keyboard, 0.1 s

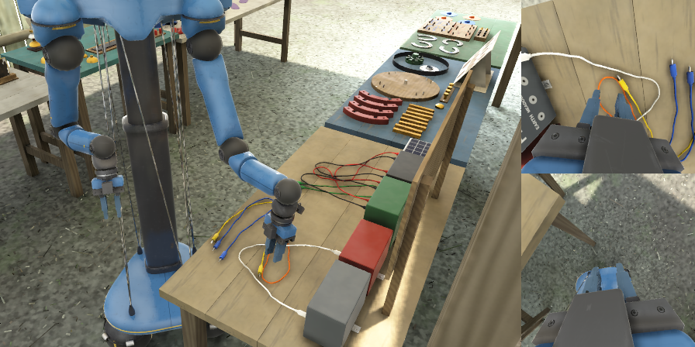R -452 961 1127, 10 91 -39, -97 0 -26, 30. L 73 972 975, -13 98 -11, -60 1 80, 30. Base. Camera 1079, 2 57 82, 100 -4 0

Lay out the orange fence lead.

-
